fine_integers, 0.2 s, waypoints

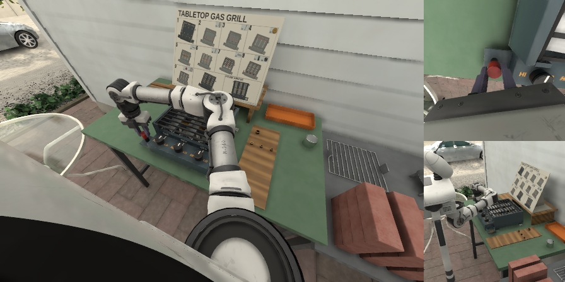R 529 513 931, 0 0 -100, 33 -94 0, 28. Base. Head 24 50. Camera 240 31 1424, 59 26 -77, 41 -91 0
52903,51316,93114,30946,5208,-14,2829,0,0,0,4172,8732

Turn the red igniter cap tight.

52905,51315,93014,31216,-3252,-28,27,0,19,1,4165,8729
